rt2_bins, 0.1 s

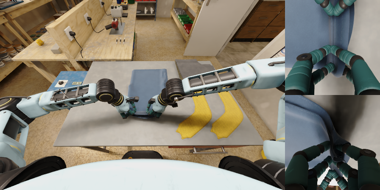R 360 -48 172, 6 34 -94, -100 2 -6, 3, tips 19 -8 128, 19 11 128, -19 5 133, -19 -5 133. L 359 62 173, 7 -34 -94, -100 -2 -6, 0, tips 19 2 132, 19 -8 133, -19 -2 126, -19 16 128. Base. Head 0 55. Camera 125 0 662, 57 0 -82, 0 -100 0

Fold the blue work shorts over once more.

0 131 128 133 128 128 128 255 128 128 128 128 128 128 128 128 128 128 128 128 131 128 133 128 130 128 255 128 128 128 128 128 128 128 128 128 128 128 128 128 128 128 128 128
